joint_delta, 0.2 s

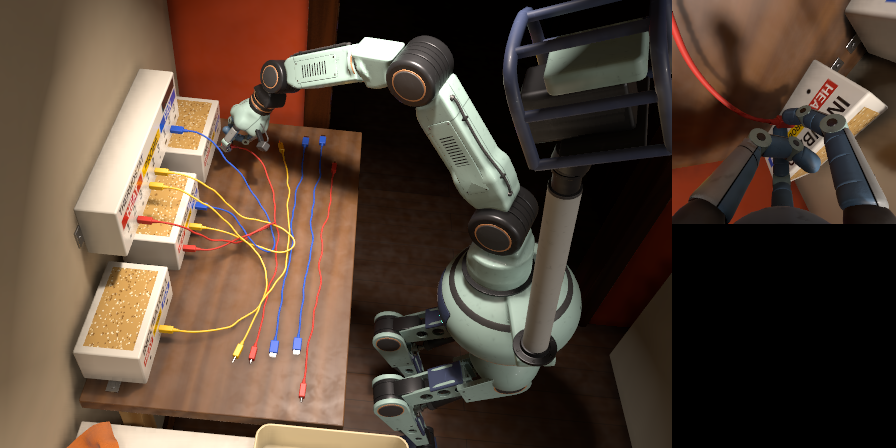R joints 28 23 89 33 34 -47, 587 -242 67, 51 -1 -86, 86 -4 51, 17, tips 0 28 102, 11 0 143, -11 1 143. Torso joints 148. Base. Camera 345 938 1129, -2 -67 -74, -100 -5 7

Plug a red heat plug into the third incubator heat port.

R487500520517469488503t500500500i476499485m524497485 B500500500
